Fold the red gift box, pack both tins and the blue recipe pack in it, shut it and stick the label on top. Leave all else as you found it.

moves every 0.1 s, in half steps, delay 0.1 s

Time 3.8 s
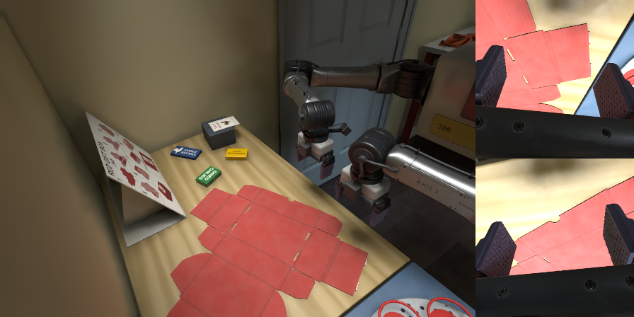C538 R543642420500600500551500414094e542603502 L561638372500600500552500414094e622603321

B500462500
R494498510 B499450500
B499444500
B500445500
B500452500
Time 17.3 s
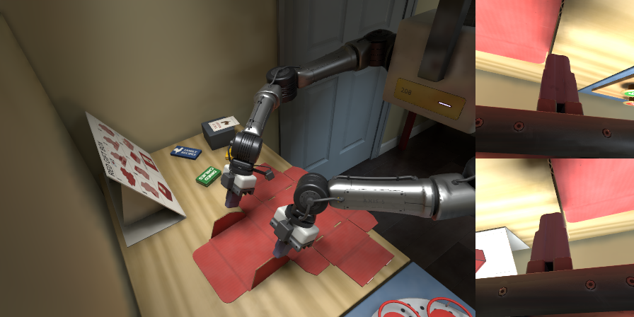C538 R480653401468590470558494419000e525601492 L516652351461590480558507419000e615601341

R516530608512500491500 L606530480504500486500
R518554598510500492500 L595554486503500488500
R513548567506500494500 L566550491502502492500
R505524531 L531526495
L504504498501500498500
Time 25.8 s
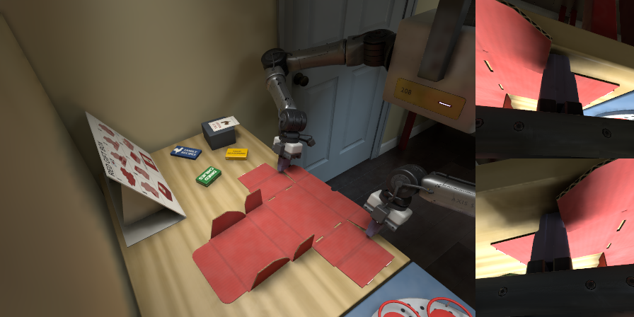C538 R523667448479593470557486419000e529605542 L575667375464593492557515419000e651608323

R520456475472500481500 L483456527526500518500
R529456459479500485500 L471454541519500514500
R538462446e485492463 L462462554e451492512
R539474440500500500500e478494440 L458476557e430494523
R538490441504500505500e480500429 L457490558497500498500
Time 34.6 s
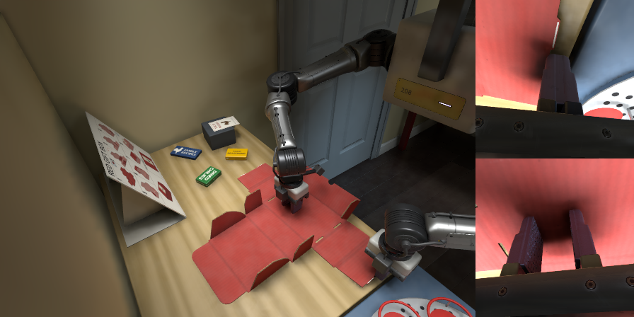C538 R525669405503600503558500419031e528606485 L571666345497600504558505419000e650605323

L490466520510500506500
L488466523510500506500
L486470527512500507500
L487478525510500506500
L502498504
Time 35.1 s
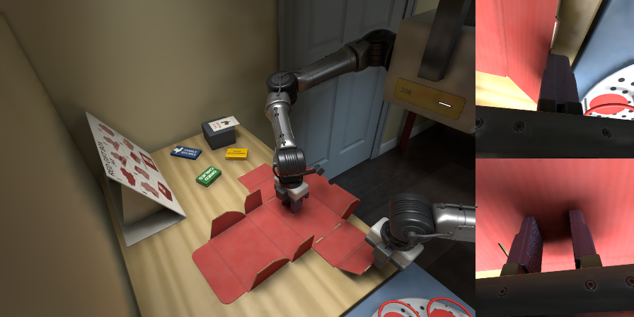C538 R525669405503600503558500419031e528606485 L569658349492599511557514419000e651603322

L519522481
L524550472498500499500
L519562481495500497500e506518501
L510550495495500497500e493510503
L502526504497500498500
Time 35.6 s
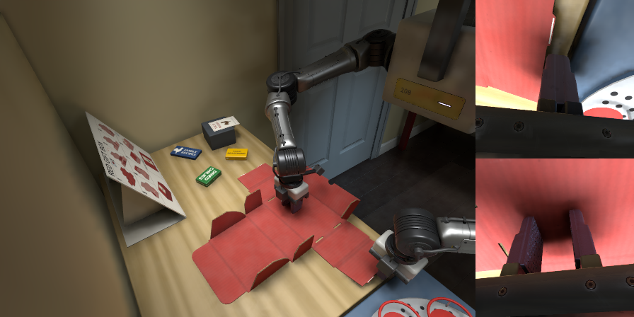C538 R525669405503600502558500419031e528607484 L572668344493599510557512419000e654606322

L498508508
L498502511503500502500
L497492512515500509500
L495482516526500518500
L491480523531500522500
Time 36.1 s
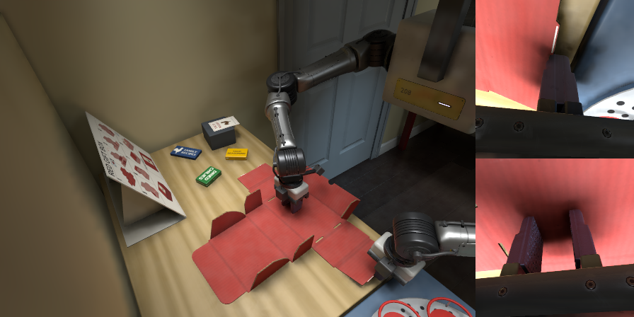C538 R525669405503600503558500419031e528607485 L571667346487597518556523421000e656607322

L485486528531500522500
L480494537531500522500
L472502546530500520500
R499500506500500500500 L502504504498500499500
hold
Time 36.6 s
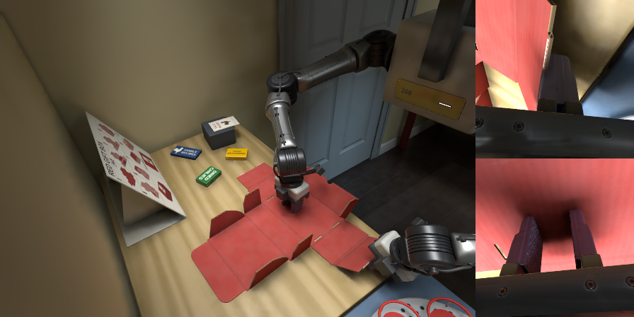C538 R525669406503600502558500419032e528607484 L568665351475590536552544427000e659611322

R497500505502502501500
hold
L501500503
R499502502501500498500
R500500500
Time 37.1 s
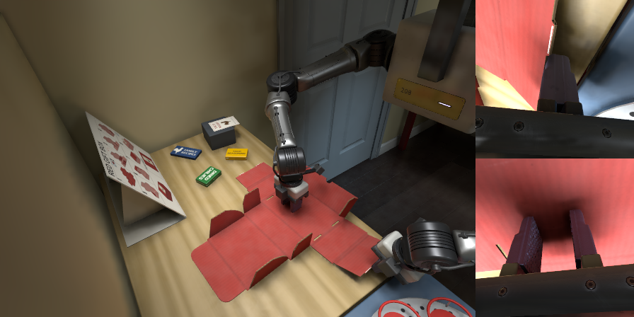C538 R525669406503600503558500418032e528606485 L569664348477592533553540425000e660609321

hold
hold
R503508502502498497500
R504516505504498493500
R507522507
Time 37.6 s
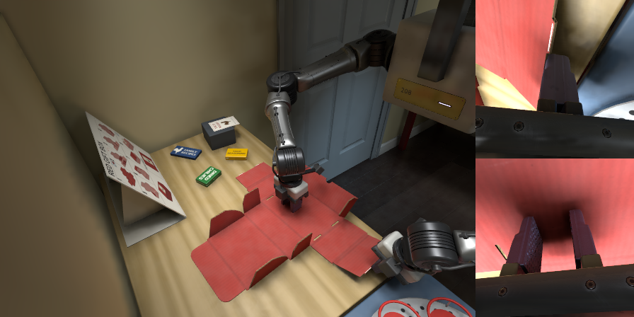C538 R525669406506600504558500419032e528607485 L569664348477592533553540425000e660609321

R509528508 L501500503500498500500
R508530510 L499498506502498501500
L498494511505500503500
L497490512505500503500
L495488516505500503500
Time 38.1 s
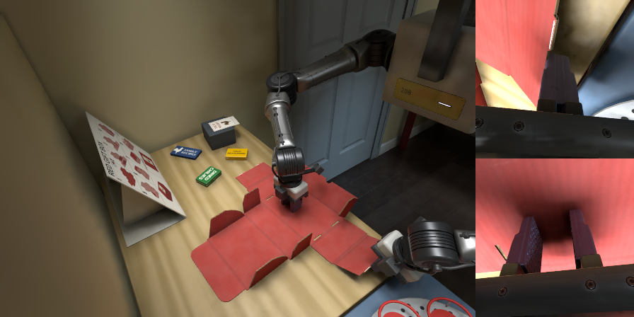C538 R525669406504600503558500419032e528607485 L568663349475590534553543427000e660609321

L490484520510500506500
L487480525515500509500
L485478528516500512500
L484482530514500511500
L486504531512500507500
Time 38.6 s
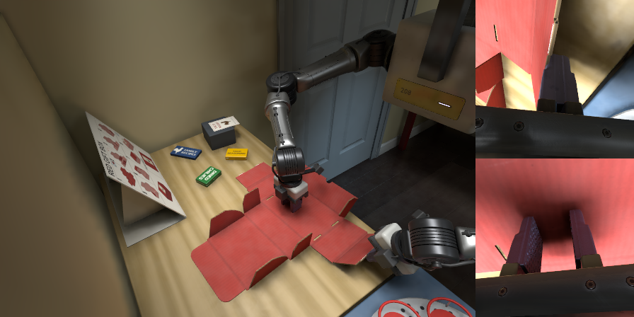C538 R525669406504600503558500419032e528607485 L564657355467583545549556433000e660611322

L485526528507500504500
L491540523
L491536523498500499500
L484528535498500499500e471508508
L479494539502500501500e471496506
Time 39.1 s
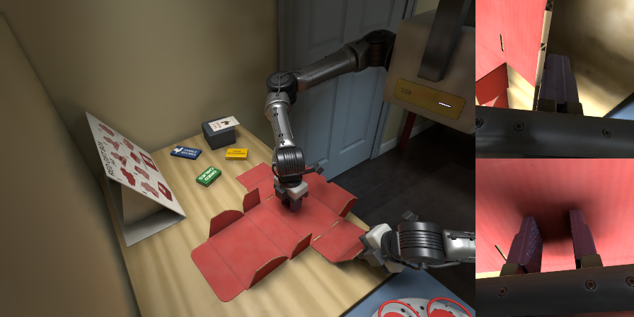C538 R525669406504600503558500419032e528607485 L561664360467582546548557433000e656614324

L478468536
L475458541
L471456548498500499500
L470460550493500496500
L467470555488500493500
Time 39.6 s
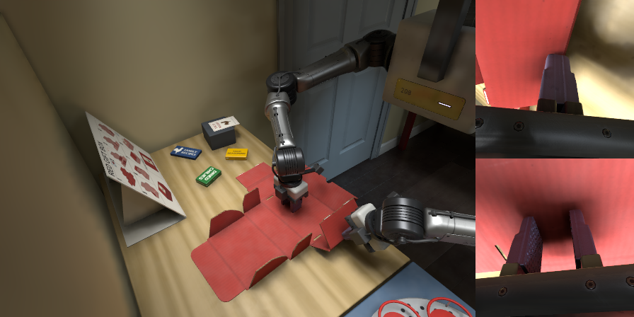C538 R525669406504600503558500419032e528607485 L554653369468583545549555433000e647610325

L466482556487500490500
L468494553486500489500
L473506544484500488500e437480527
L484512530486500492500
L498514511493500496500
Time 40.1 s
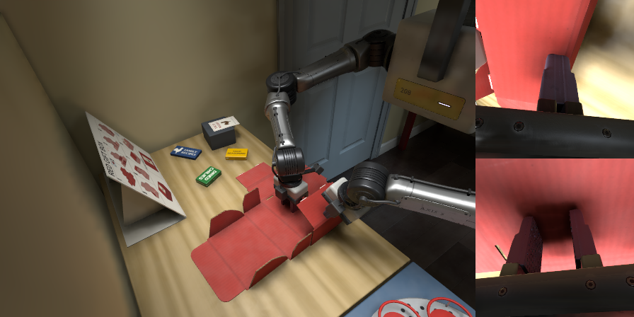C538 R525669406504600503558500419032e528607485 L545649381475590535553543427000e631605331

L523516474498500499500
L547516442502500501500
L560522422500500500500
L560524422497500498500
L559522423493500493500e561494476
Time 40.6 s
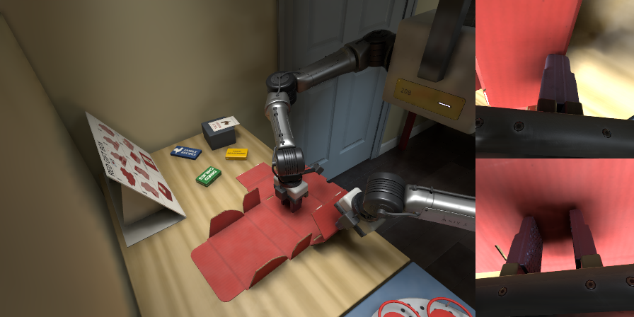C538 R525669406504600503558500419032e528607485 L556652365475591534553542426000e644606325

R508524510 L555514428491500492500e552486480
R505502508 L538472453486500489500e524466487
R498476511 L518428483479500485500e489444495
R482452522 L495404509475500483500
R465440535498500499500 L478408524475500483500
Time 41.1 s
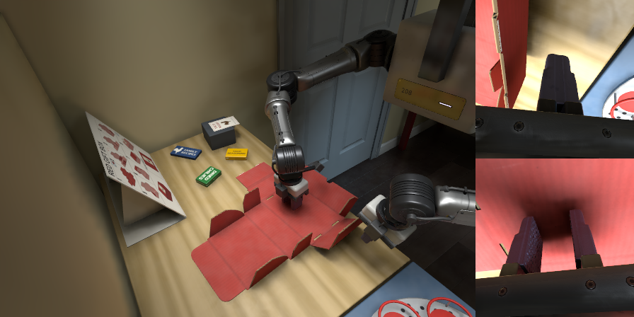C538 R524664409506600505558500419032e527605487 L563641358485597520557525421000e647596323

R456458557497500501500 L462436543481500486500
R451482580496500502500e483480578 L455470559484500488500
R446494589496500502500 L450492566487500490500
R443496589496500502500 L446498565490500494500
R444502588495500501500 L445508563490500494500
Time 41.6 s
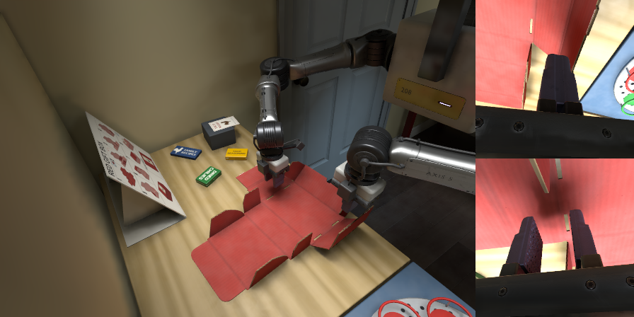C538 R510658428504600501558498419032e523600507 L550632372495600507558508419000e626588333

R447504587495500501500 L449518565493500493500
R448508585e503492572 L450538563495500492500
R449510579499500502500e504494559 L455560555497500493500
R456514565 L464580544499500495500
R465520554 L473592537501500494500e465544542
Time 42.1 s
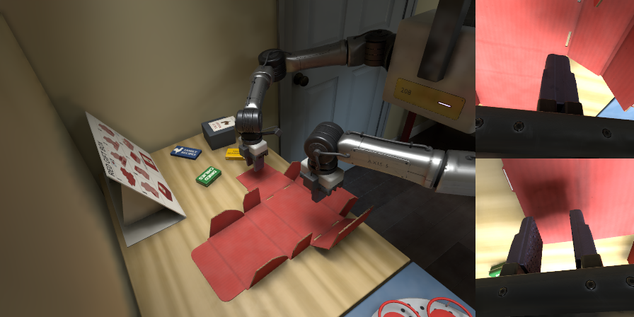C538 R497660450503600498559497419032e524600526 L538644387502600502559500419000e609594347

R467522546 L476598532503500495500e471548541
R471520541 L477590526505500496500e474546538
R482512526 L488558516e485534524
R494504510 L497520505
hold
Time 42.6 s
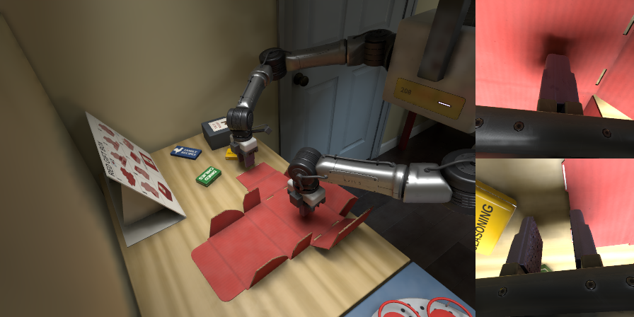C538 R491663458503600498559497419032e525601531 L534662393506600505559500419000e603603355

L499500497
hold
hold
L498500499
L497500498
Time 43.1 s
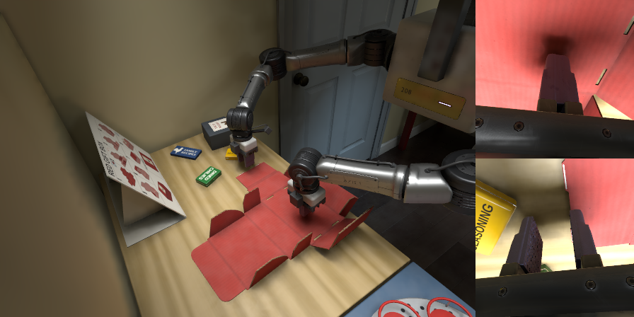C538 R491664458503600498559497419032e525601531 L534662393505600505559501419000e603603355

hold
L499500502
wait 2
R499500502 L499500502 B500500501
R499502509500502500500 L496500507500502500500 B500500504
R498502518500504500500 L492500514500504500500 B500500508
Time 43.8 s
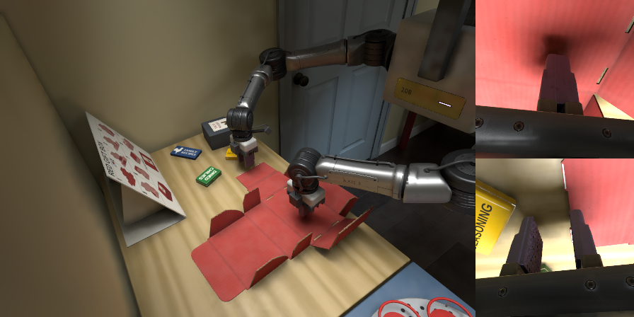C538 R491663458503600498559497419032e525601531 L533662393505600505559501419000e603603355

R499500528500504500500 L487500520500504500500 B500500512
R498500534500506500500 L484500526500506500500 B500500515
R498500541500508500500 L482500529500508500500 B500500517
R498500546500508500500 L482500533500508500500 B500500519
R499500548500508500500 L480500537500508500500 B500500521
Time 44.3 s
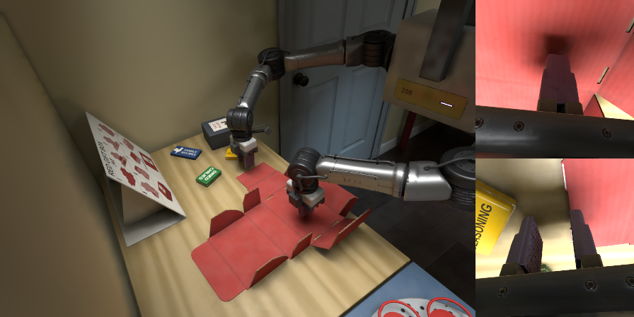C538 R491664458503600498558497419032e523600532 L533662393505600505558501419000e605604359

R499500548500508500500 L479500539500508500500 B500500522
R499500548500508500500 L478500536500508500500 B500500522
R499500548500508500500 L479500534500508500500 B500500521
R499500544500508500500 L480500532500508500500 B500500519
R499500537500508500500 L482500529500506500500 B500500517
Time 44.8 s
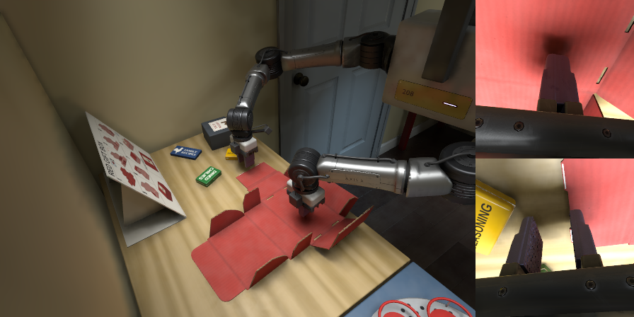C538 R491664458503600498559497419032e521600532 L533662392506600505559501419000e607604364

R498500529 L486500522500506500500 B500500514
R498500522500504500500 L491500515 B500500510
R499500513 L494500510499502502500 B500500506
hold
hold
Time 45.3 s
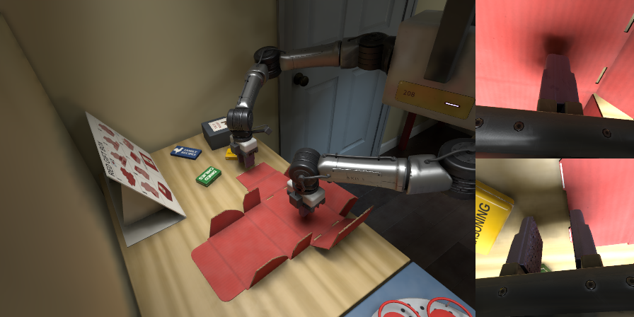C538 R491664457503600498559497419032e520599532 L533662392505600504559501419000e608605366

R500500500500500500468 L500502500500500500532
R502502501499500502500 L503512502
R503508499 L505524503
R503516499 L506530501
R503520499 L504532500
